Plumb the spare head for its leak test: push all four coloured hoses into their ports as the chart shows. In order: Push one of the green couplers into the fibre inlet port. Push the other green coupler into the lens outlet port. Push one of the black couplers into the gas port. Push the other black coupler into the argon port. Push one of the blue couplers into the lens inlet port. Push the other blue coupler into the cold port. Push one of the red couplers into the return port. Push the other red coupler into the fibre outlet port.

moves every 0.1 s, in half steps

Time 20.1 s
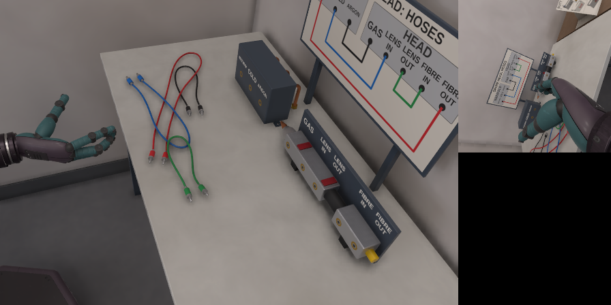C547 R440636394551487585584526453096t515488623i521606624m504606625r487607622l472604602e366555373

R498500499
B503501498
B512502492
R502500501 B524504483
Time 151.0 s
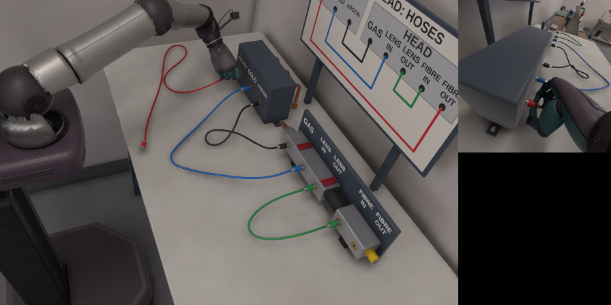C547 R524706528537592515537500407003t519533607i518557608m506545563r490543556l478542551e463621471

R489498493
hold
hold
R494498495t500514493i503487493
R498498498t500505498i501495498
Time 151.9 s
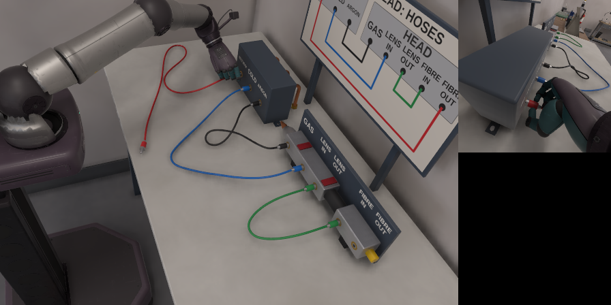C547 R524706528537592515538499408009t519530607i518561608m506545563r490543556l478542551e463621471

Rt499496500m500499506r500499503l500499503
Rt498499499i499504500m500500506r500498506l500498505
Rm500500506r500499504l500499503
Rm500500505
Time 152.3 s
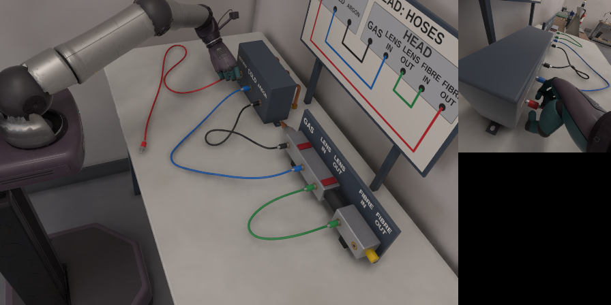C547 R524706528537592515538499408015t517526607i517568608m506544570r490541562l478540556e463621471

Rr500500502l501500502
R496494496m500500502r500500502
R487476492r500500502
R472454485500502500500r500500502l500500502
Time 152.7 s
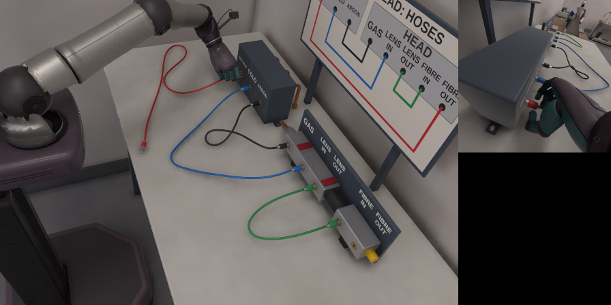C547 R523705528537592515538499408015t517526606i517568608m506544574r490541564l479540558e463620471

R451434468502512498500
R433428450502526496500
R419438432503546494500r500499501
R413454420501562492500e485448486
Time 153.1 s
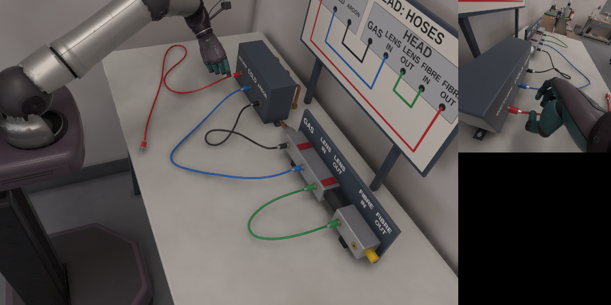C547 R513693521540591511525500403015t517526606i517568608m506544574r490541566l478539560e462607466

R409472411499572490500
R410480407497576490500
R410488405497578490500
R410490405497578490500
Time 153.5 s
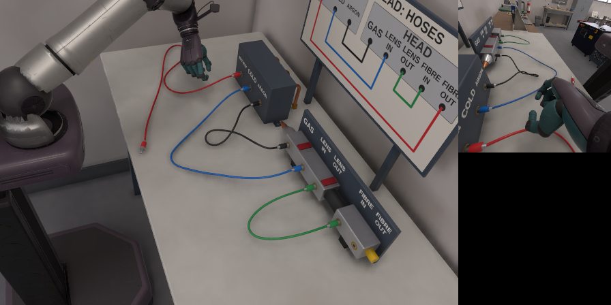C547 R498689504547588491482500402015t517526606i517568608m506544574r490540566l478539560e460600463

R408496405495578491500
R410498407495578491500
R412504407493578493500
R414508408493578493500
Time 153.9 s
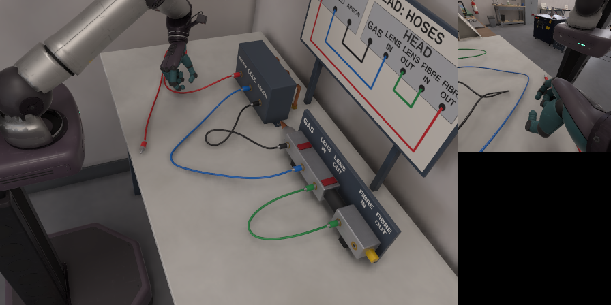C547 R482689487543585468440500420015t517526606i517568608m506544574r490540566l478540560e462596457

R414516408491578493500
R416522408491578495500
R420534410491580495500
R423544413490578497500e542512434
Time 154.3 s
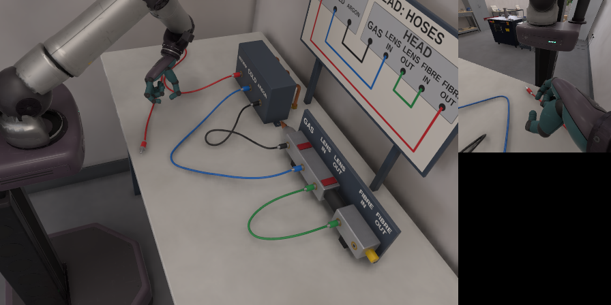C547 R467693471527581447410500456015t517526606i517568608m506544574r490540566l478540560e465593450

R437556420490574499500e559536420
R451564434490568499500e570558411
R471562452492558499500e563566421
R486556468494544501500e552564435
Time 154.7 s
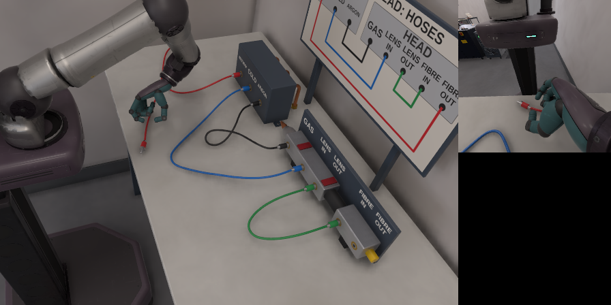C547 R458703458503577436400501496015t517526606i517568608m506544574r490540566l478540560e476601436

R494536481498526502500e531544459
hold
hold
hold
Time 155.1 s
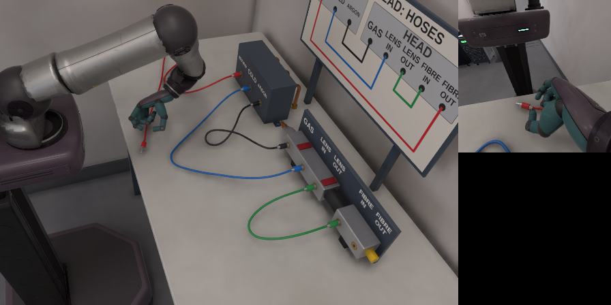C547 R457708456495576435400500507015t517526606i517568608m506544574r490540566l478540560e480607431

hold
R497504492506500499500e504500482
R494508485514500498500e508502461
R491512477522500499500e514506433
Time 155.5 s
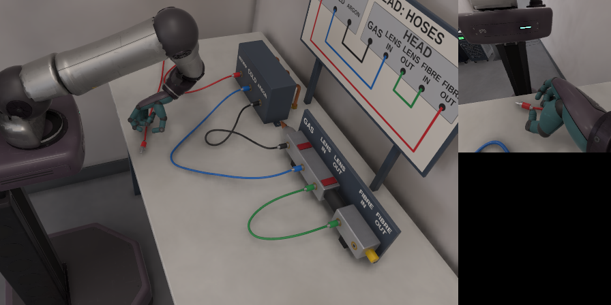C547 R456709455496579439400500507015t517526606i517568608m506544574r490540566l478540560e480607428

R487516472527500497500e513508419
R487526470527500497500e515522417
R489532473522500499500e512524433
R493536477514502500500
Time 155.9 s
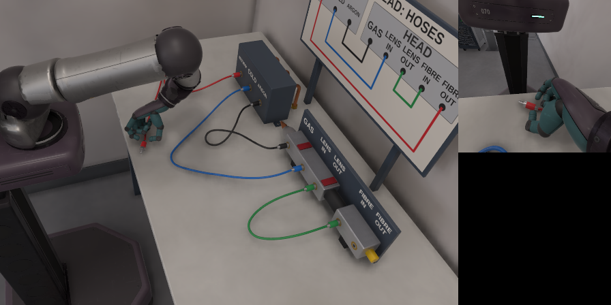C547 R454714450497587451400500507015t517526606i517568608m506544574r490540566l478540560e483609415

R494532483
R497520492502500498500
hold
hold
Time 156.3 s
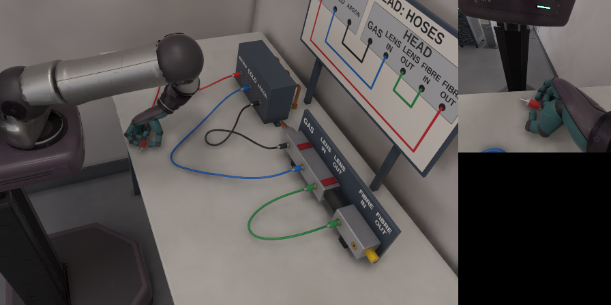C547 R454717449497588453400501507015t517526606i517568608m506544574r490540566l478540560e484612413

hold
hold
R498500498t501505500i501495500
R496502498
Rt500504500i500495500
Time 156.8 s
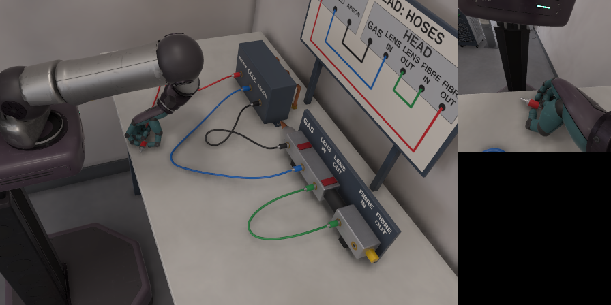C547 R454717449497588453400501507010t518529606i518564608m506544574r490540566l478539560e484612413

R496502498t500502500i500495500
R498502498i501495500
Rt500502500i501495500
Rt500501500i500499500
